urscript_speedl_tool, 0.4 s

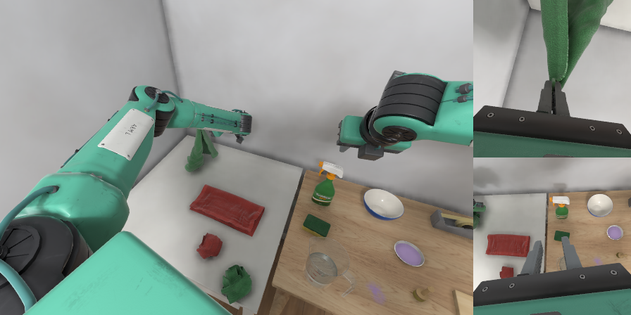R 267 328 391, 14 82 56, 97 0 -25, 32. L -135 543 808, -74 37 55, -55 12 -82, 3. Base. Head 34 42. Camera 1588, 0 67 74, 100 0 0

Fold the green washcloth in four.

speedl(in_tool([0.000, 0.000, 0.000, 0.00, 0.00, 0.00]), a=5) # right
rq_move(180) # right
speedl(in_tool([-0.141, 0.002, -0.069, 0.29, 0.25, -0.48]), a=5) # left
rq_move(254) # left
set_base([0.000, 0.000, 0.000])
set_head([0.00, 0.00])
